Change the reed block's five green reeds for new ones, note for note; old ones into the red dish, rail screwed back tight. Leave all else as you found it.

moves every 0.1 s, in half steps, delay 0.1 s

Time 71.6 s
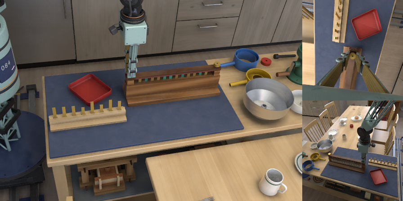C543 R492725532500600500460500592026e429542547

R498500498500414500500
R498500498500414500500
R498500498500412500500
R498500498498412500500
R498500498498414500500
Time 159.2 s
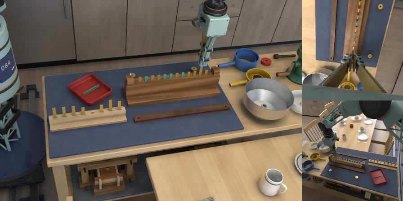C543 R568724551500600500476500597001e466581560

R500512500
R500510500
R502510500
R500512500
R500512500
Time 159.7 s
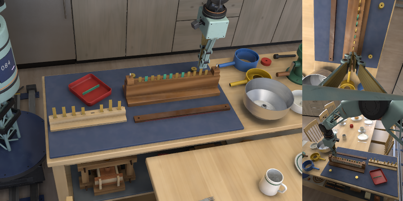C543 R568727551500600500476500597001e467583560

R500512500
R500510500
R500514500
R500512500
R500512500
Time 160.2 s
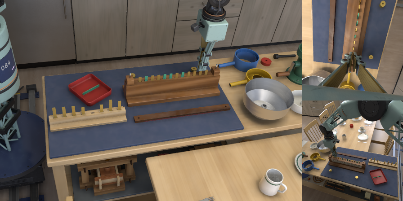C543 R568730551500600500476500597001e468584560

R500512500
R500512500
R500512500
R500512500
R500510500
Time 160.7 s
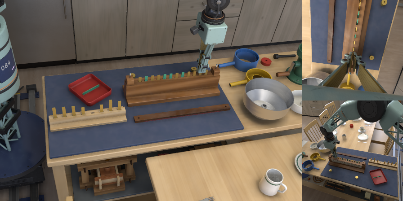C543 R568733551500600500476500597001e469586560

R500510500
R500512500
R500512500
R500512500
R500510500
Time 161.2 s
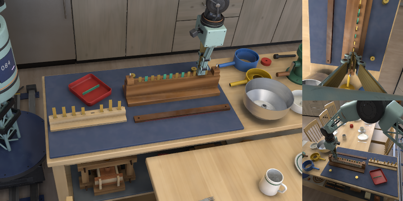C543 R568736551500600500476500597001e469587560

hold
hold
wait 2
R500502500500500500512
hold
hold
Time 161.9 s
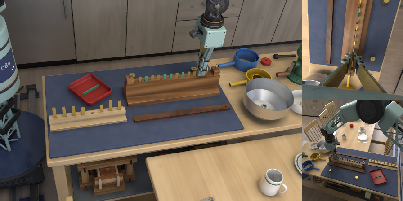C543 R568737551500600500476500597007e470588560

hold
hold
hold
hold
R500480500
R500458500
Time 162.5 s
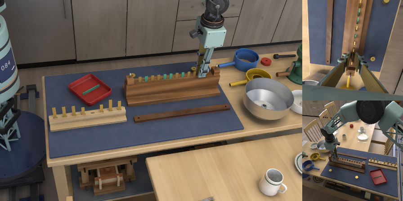C543 R568737551500600500476500597018e469587560

R492444499
R479452495
R454474487
R432486481
R422500480
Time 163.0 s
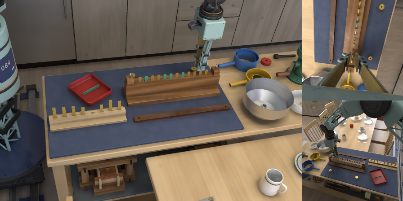C543 R562727550501600500476500597018e462576559

R428506483
R449524488
R473540494
R492550497
R498544500
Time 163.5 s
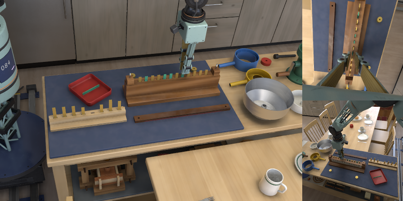C543 R549732547501600500476500597018e459572556

R500526500
hold
hold
R500500500500500500482
hold
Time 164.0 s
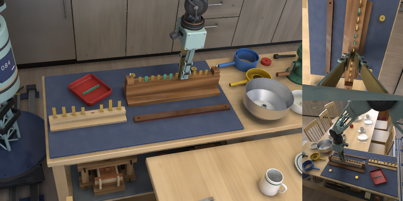C543 R549737546500600500476500597018e461574556

hold
hold
hold
hold
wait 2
R500478500
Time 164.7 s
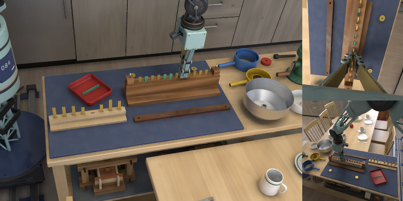C543 R549737546500600500476500597001e461574556

R500456500
R498438500
R500436500
R500430500
R500420500
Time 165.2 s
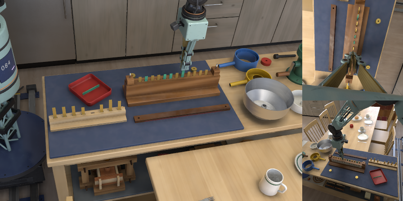C543 R549722546501600500476500597001e455566557

R492418499
R484422499
R474442500499498504500
R466470499497494508500
R452492498494490513500
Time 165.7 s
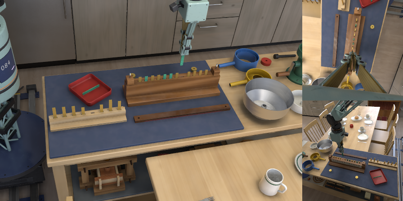C543 R544706546499600499474501597001e446556558

R432498497493488517500
R410502496491486519500
R393504495491484521500
R385506496490482523500
R383506496490482525500
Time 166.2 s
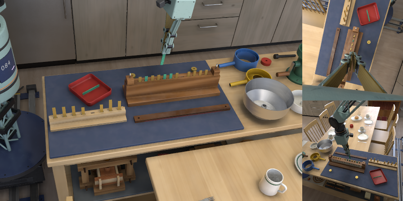C543 R521706545487599491461503592001e440550561

R385506496488484526500
R385506496488484526500
R385508496488482526500
R385512496488482526500
R387522496487482528500
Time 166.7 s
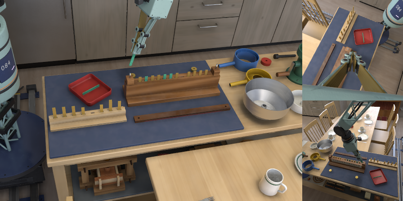C543 R491708544471593479447503585001e434544566

R391532495487480528500
R395544496488484524500
R401554497489488517500
R409568498490490513500
R415574499492490513500
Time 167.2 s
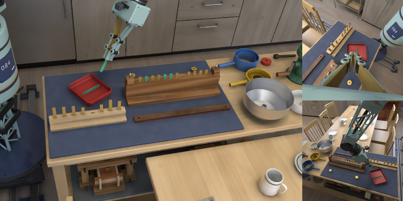C543 R465720543460585465436501577001e438547572

R425578498492490511500
R434576498494492511500
R449562500495494507500
R465542501497496506500
R482520499
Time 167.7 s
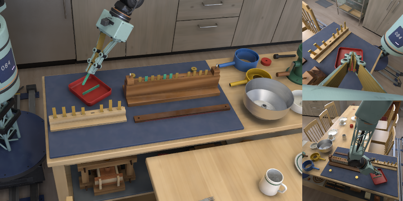C543 R450737543456579457430500572001e449559577

hold
hold
R500500500500500500500
hold
R500502502
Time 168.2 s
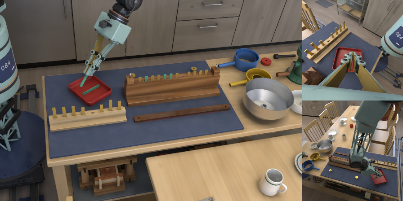C543 R449738542456579457430500572001e449559577

R500514500
R500528500
R500536500
R500530502
R500518502
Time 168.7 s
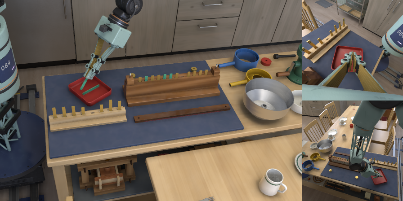C543 R449744543455578457430500572001e454564577

hold
hold
hold
R500500500500500500512
hold
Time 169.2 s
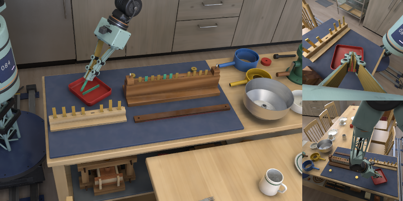C543 R449745543456579457430500572006e454564577

hold
hold
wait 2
R497480491503504494500
R493460483506510487500
R485438469511518480500
